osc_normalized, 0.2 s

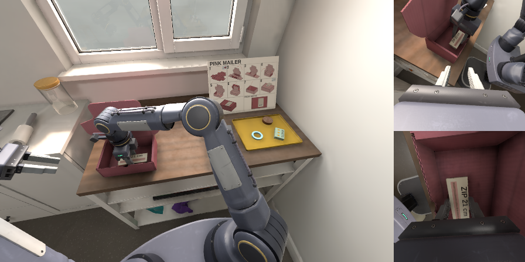R 470 133 803, -1 -1 -100, 99 -16 -1, 44. L 435 347 918, 0 -74 -67, -94 -23 26, 42. Base. Head -18 47. Camera 49 -23 1356, 65 -21 -73, -31 -95 0

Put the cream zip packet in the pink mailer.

[0.001, 0.001, -0.114, 0.000, 0.000, 0.000, 0.26, 0.000, 0.000, 0.000, 0.000, 0.000, 0.000, 0.23, 0.000, 0.000, 0.000, 0.000, 0.000]
